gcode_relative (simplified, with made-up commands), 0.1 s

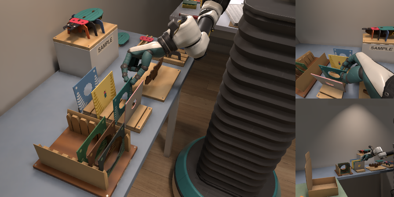R 348 -393 95, 68 -2 -73, 7 -99 8, 4, tips 15 37 125, 24 57 125, 6 56 125, -10 40 66, -22 39 59. Base. Camera 866 -88 540, -68 -32 -65, -46 89 4

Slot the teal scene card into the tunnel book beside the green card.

G91 G1 X0.0 Y0.0 Z0.0 A0.0 B0.0 C0.0 S0.0
M100 (thumb) 0.0 1.9 0.0
M100 (index) 0.0 -2.0 0.0
M100 (middle) 0.0 -2.6 0.0
